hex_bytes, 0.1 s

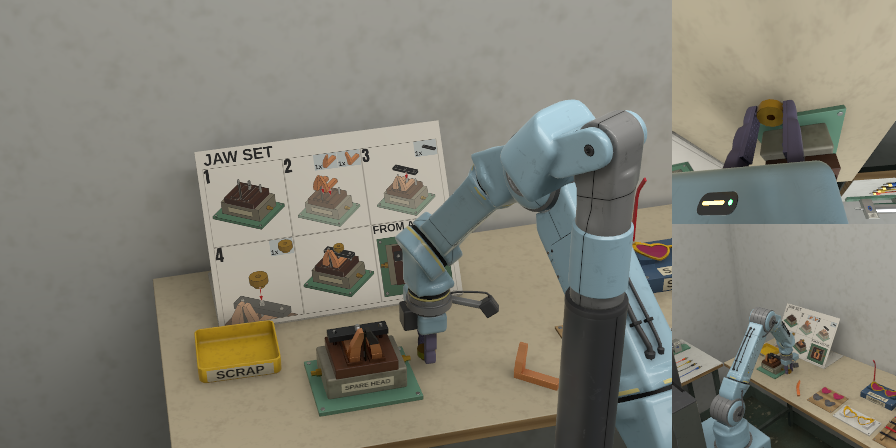R 100 1027 1381, 0 100 -1, 20 -1 -98, 27. Base. Camera 1877, -2 50 87, 100 4 0

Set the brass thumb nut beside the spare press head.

80080081D800800800FFF800800800
